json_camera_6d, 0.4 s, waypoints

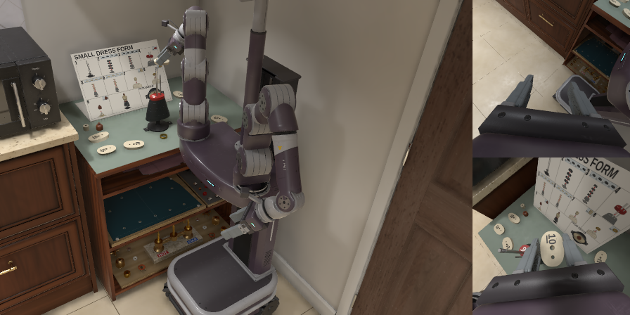R -327 -426 1940, -70 57 43, 0 -60 80, 44. L -16 205 1343, -73 40 56, 32 -52 79, 69. Base. Camera 1884, 7 -81 -58
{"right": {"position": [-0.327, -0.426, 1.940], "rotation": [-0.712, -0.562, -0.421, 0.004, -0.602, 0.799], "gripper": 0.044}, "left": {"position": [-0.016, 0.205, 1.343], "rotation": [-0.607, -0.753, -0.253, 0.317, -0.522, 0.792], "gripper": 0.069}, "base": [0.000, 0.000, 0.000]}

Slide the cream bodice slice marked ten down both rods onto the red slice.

{"right": {"position": [-0.328, -0.422, 1.865], "rotation": [-0.619, -0.388, -0.683, -0.443, -0.546, 0.711], "gripper": 0.035}, "left": {"position": [-0.016, 0.205, 1.343], "rotation": [-0.607, -0.753, -0.253, 0.317, -0.522, 0.792], "gripper": 0.069}, "base": [0.000, 0.000, 0.000]}
